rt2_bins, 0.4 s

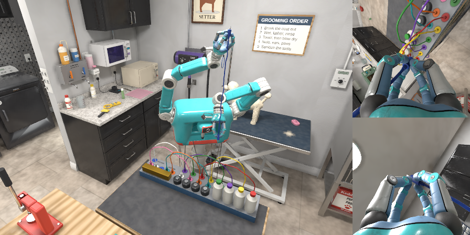R 414 1 1802, 67 7 74, 44 76 -48, 10, tips 0 -6 120, 15 0 122, 0 17 122, -8 0 123. L 423 6 1255, 59 -11 -80, -69 -58 -43, 5, tips 0 5 122, 15 0 122, 0 -14 121, -5 0 122. Base. Camera 1381 -332 1923, -87 9 -48, 11 99 -1

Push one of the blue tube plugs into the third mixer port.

0 128 123 127 131 132 132 244 128 128 128 128 128 128 128 128 128 128 128 128 128 133 129 131 126 126 255 128 128 128 128 129 129 129 128 130 128 128 129 128 128 128
